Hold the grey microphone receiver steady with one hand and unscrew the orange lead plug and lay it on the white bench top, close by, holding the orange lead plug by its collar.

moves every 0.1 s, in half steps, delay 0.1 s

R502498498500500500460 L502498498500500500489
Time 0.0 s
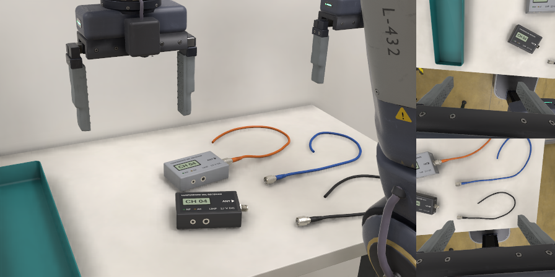C525 R558564448500600500591500541110e628487418 L480559390500600500591500541110e524482328

R500500500498498502460 L505502506500494498500
R496500504496494506460 L508508519498486496500
R491500509493488511500 L515516535498476494500
R487500513491484517500 L518522546497466492500
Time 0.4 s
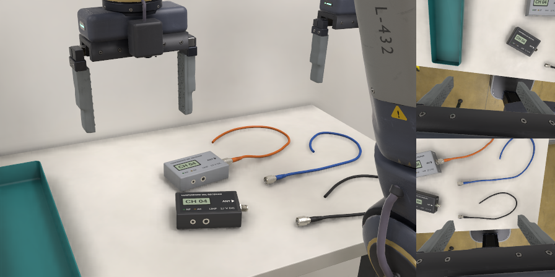C525 R557564448498600498590503544104e628488419 L481561393502600499588498548104e523482330

R483500513488482519460 L522526556497458490500
R481500514486480521460 L525532562497454486500
R481500514486480521467 L523532564497454486500
R481500514484480523500 L523534564497452486500
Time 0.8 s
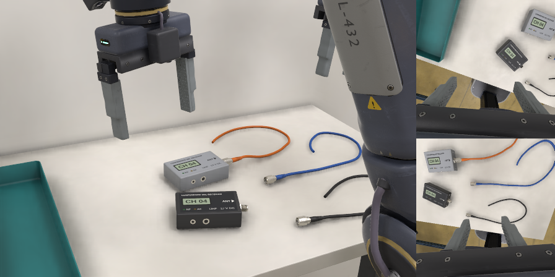C525 R553564451485598488581520555047e630490423 L485567405511599498569493572099e518484341

R481500512484478523500 L523534566497452488500
R483500515486478521500 L521534564497452488500
R483500515486478521500 L521534564497452486500
R481500514486478523500 L521536564497452486500
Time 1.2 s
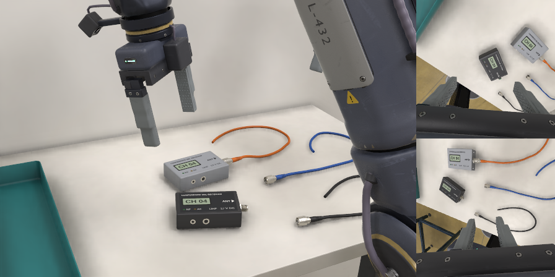C525 R548565455473593474567537564035e631495430 L489574419521598501539490592099e514487353

R481500514486480523500 L519538566497452488500
R483498513486480521500 L517540564497452488500
R485498513484478521500 L515542561497452486500
R483498513484478521500 L513542561497452486500
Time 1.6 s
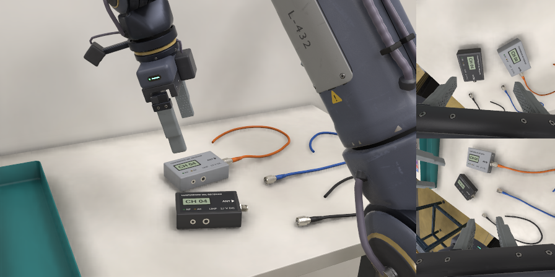C525 R544564458464584460550554568035e631501438 L493583433529595507504491600099e511492365

R483498515486480521500 L511544561497452488500
R483498515486480521500 L507548559497454488500
R485498511486480521500 L504546550497456488500
R487498511488482519500 L501544542497460488500
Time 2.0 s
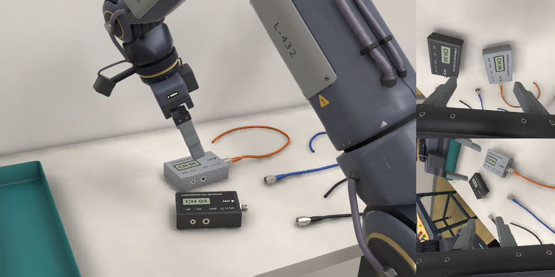C525 R540564461459573445530567568035e628511446 L495593446535593515469496595099e508499376

R491496507491486515500 L497536532499468492500
R494498505493490509500 L496530522500476494500
R496500502496494506500 L499516510500486496500
hold
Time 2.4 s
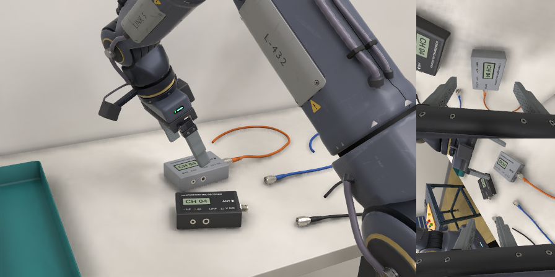C525 R538564463458566437517574566035e624519451 L494601453537591522449500586099e506505382

R502498498
hold
hold
L500498500
hold
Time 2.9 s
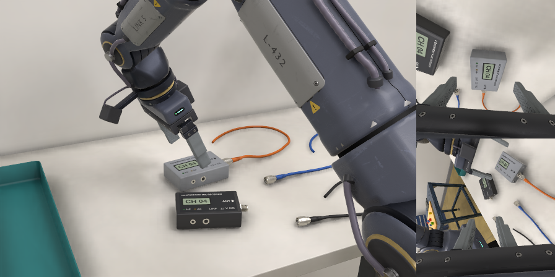C525 R538564463458565436516574565035e624520451 L494601453537590522448500585099e506505382

R502498496
hold
hold
R502498498
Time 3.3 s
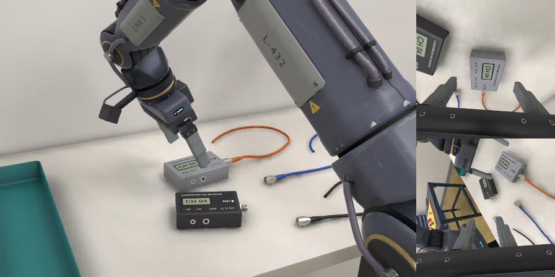C525 R538564463458565436516574565035e624520451 L494601453537590522448500585099e506505383

hold
L502500498500500502487
L502508498
L502516498
L500528498
L500538498
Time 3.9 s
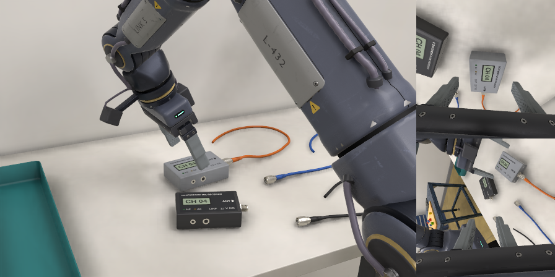C525 R538564463458565436516574565035e624520451 L494603453536591522448500585086e506506383

L500542500
L502540500
L502528500
L502516498
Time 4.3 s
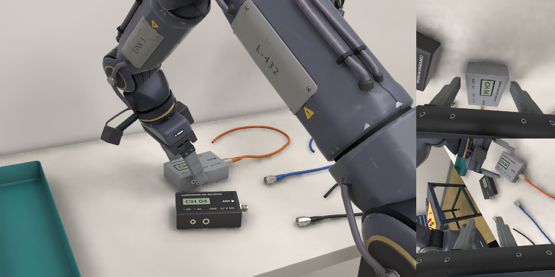C525 R538564463458565436516574565035e624520451 L494611453536591522448500586086e504510386

hold
hold
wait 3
L502496496
hold
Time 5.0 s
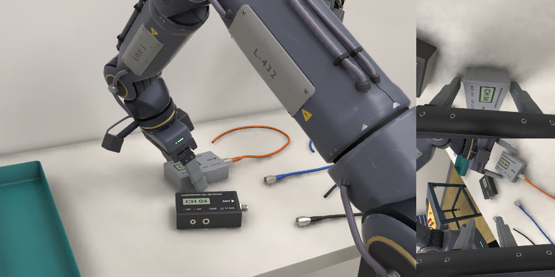C525 R538564463458565436516574565035e624520451 L494614453536591522448500585086e503511387

hold
hold
L502500500500500500460
L502498500500500500460
L502498498500500500460
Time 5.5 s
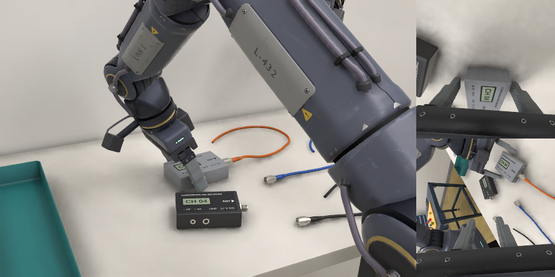C525 R538564463458565436516574565035e624520451 L494613453536591522448500585086e503511386

hold
L500498498502500500460
L500498498502500500460
L502498498500500500490
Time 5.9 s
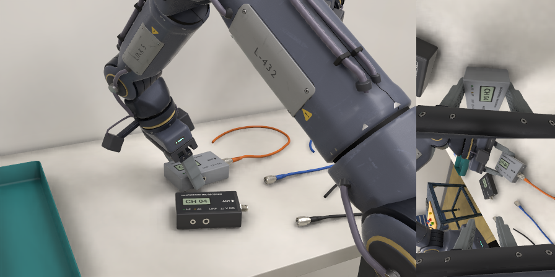C525 R538564463458565436516574565035e624520451 L494613453536591522448500585065e503511386

L502500498500500500490
L502496498500502500490
L502484498500508500500
L502468498500516500500
L504448498502524500500
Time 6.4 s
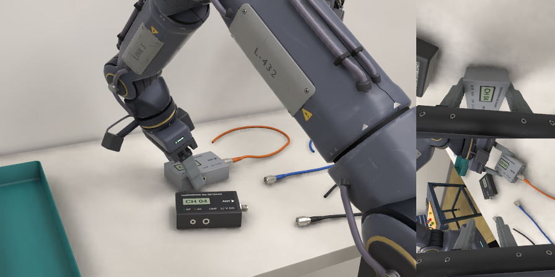C525 R538564463458565436516574565035e624520451 L494613452536591521450500587064e503510386

R502500498498500500500 L506436498500532500500
R498504498494500502500 L508428501500536500500
R492510497488500503500 L508426501500538500500
R484514495479500506500 L512424503500540500500
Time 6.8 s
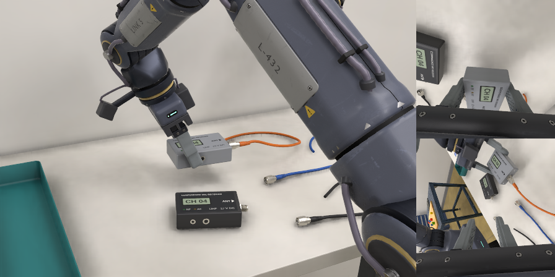C525 R538564463458564435516575564035e624521452 L495601452540591513470500595064e505508385

R481518492473500508500 L515426507500540500500
R479522490469500508500 L521430512500540500500
R475522488467500507500 L525434516500538500500
R475520486467500507500 L530446521500534498500
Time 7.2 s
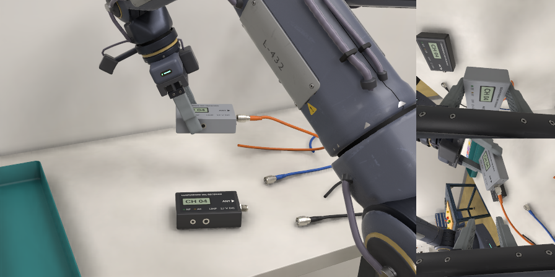C525 R534568462456549425512586549035e620531456 L498585454541591501498499600064e507507387

R475518482469500508500 L530460521500528498500
R476516478467500507500 L527474518500522500500
R476512474469502508500 L519484514500516500500
R480510474479502506500 L511492507
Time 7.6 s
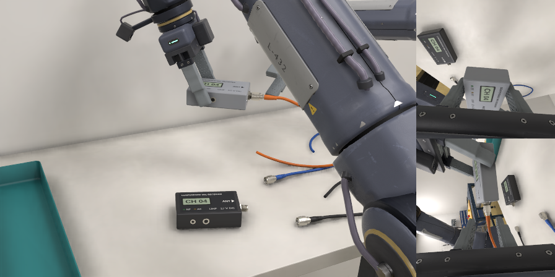C525 R528572459454527416507596527035e614543458 L503577459541591492520500598064e510510392

R484506475490500503500
R490504481
R495502486
R499500492
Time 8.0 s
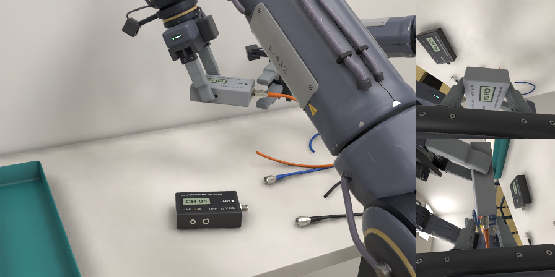C525 R524574454453517414504598517035e613548458 L504576460540591491523500597064e511511393

hold
hold
hold
hold
Re504518504
